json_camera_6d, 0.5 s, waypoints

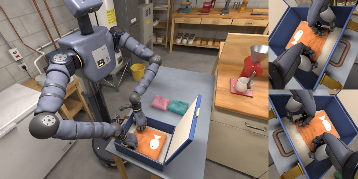R -36 338 870, -18 70 69, 98 7 19, 24, tips 15 27 124, 21 67 125, 4 67 125, -13 66 122, -28 69 109. L 17 256 960, -14 63 76, -51 -71 49, 24, tips 15 -28 124, 21 -66 126, 4 -67 125, -12 -66 122, -27 -68 109. Base. Camera 854, -9 -76 -64
{"right": {"position": [-0.036, 0.338, 0.870], "rotation": [-0.089, -0.710, 0.699, 0.979, 0.067, 0.193], "gripper": 0.024, "thumb": [0.015, 0.027, 0.124], "index": [0.021, 0.067, 0.125], "middle": [0.004, 0.067, 0.125], "ring": [-0.013, 0.066, 0.122], "little": [-0.028, 0.069, 0.109]}, "left": {"position": [0.017, 0.256, 0.960], "rotation": [-0.850, 0.319, -0.418, -0.508, -0.705, 0.495], "gripper": 0.024, "thumb": [0.015, -0.028, 0.124], "index": [0.021, -0.066, 0.126], "middle": [0.004, -0.067, 0.125], "ring": [-0.012, -0.066, 0.122], "little": [-0.027, -0.068, 0.109]}, "base": [0.000, 0.000, 0.000]}

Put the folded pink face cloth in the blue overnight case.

{"right": {"position": [-0.046, 0.334, 0.874], "rotation": [-0.081, -0.734, 0.675, 0.963, 0.116, 0.242], "gripper": 0.023, "thumb": [0.016, 0.028, 0.124], "index": [0.021, 0.067, 0.125], "middle": [0.004, 0.066, 0.125], "ring": [-0.012, 0.066, 0.122], "little": [-0.028, 0.069, 0.108]}, "left": {"position": [0.009, 0.253, 0.962], "rotation": [-0.845, 0.292, -0.447, -0.494, -0.745, 0.448], "gripper": 0.023, "thumb": [0.015, -0.029, 0.124], "index": [0.021, -0.067, 0.126], "middle": [0.004, -0.067, 0.125], "ring": [-0.012, -0.067, 0.122], "little": [-0.028, -0.069, 0.109]}, "base": [0.000, 0.000, 0.000]}
